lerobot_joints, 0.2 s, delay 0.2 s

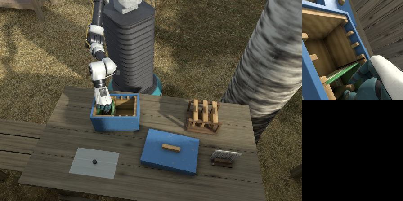R joints 32 36 72 21 -68 -3, 551 -561 106, -5 -21 -98, 98 -20 0, 5, tips 16 31 125, 16 58 126, 7 45 63, -10 43 56, -22 42 51. Torso joints 363. Base. Camera 1196 -783 1037, -46 39 -80, 63 77 1
{"j1.pos": 31.7, "j2.pos": 36.3, "j3.pos": 71.6, "j4.pos": 20.9, "j5.pos": -67.7, "j6.pos": -3.4, "grip.pos": 5, "thumb_x.pos": 15.8, "thumb_y.pos": 31.2, "thumb_z.pos": 124.5, "index_x.pos": 15.9, "index_y.pos": 57.8, "index_z.pos": 126.1, "middle_x.pos": 6.7, "middle_y.pos": 45.0, "middle_z.pos": 62.9, "ring_x.pos": -10.4, "ring_y.pos": 42.9, "ring_z.pos": 56.0, "little_x.pos": -22.2, "little_y.pos": 42.2, "little_z.pos": 50.7, "t1.pos": 362.7, "forward.pos": 0.0, "left.pos": 0.0, "turn_left.pos": 0.0}

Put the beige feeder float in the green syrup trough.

{"j1.pos": 31.6, "j2.pos": 36.3, "j3.pos": 71.7, "j4.pos": 20.9, "j5.pos": -67.6, "j6.pos": -3.4, "grip.pos": 14, "thumb_x.pos": 15.1, "thumb_y.pos": 26.8, "thumb_z.pos": 124.5, "index_x.pos": 14.9, "index_y.pos": 66.4, "index_z.pos": 125.9, "middle_x.pos": 6.7, "middle_y.pos": 43.2, "middle_z.pos": 68.7, "ring_x.pos": -10.4, "ring_y.pos": 41.6, "ring_z.pos": 61.8, "little_x.pos": -21.2, "little_y.pos": 39.7, "little_z.pos": 54.7, "t1.pos": 362.7, "forward.pos": 0.1, "left.pos": 0.1, "turn_left.pos": 0.0}
